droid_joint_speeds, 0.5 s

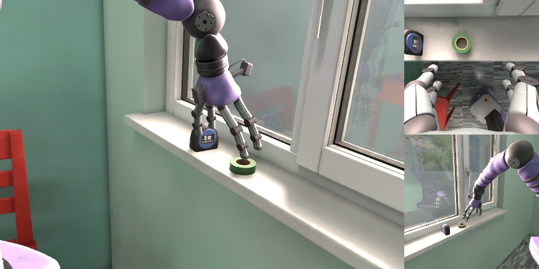R joints -17 43 -69 109 -122 -47 -125, 503 -288 108, 23 -21 -95, -69 -73 0, 125, tips 18 -71 146, 18 71 146, -18 71 146, -18 -71 146. Torso joints 497. Camera -233 -329 379, 93 11 -34, 14 -99 5

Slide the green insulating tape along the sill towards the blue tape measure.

[-0.17, -0.10, -0.13, 0.11, -0.08, 0.00, 0.03, 0.00, 0.000, 0.000, 0.000, 0.000, 0.000, 0.000, 0.000, 0.000, 0.000, 0.000, 0.000, 0.000, 0.002]
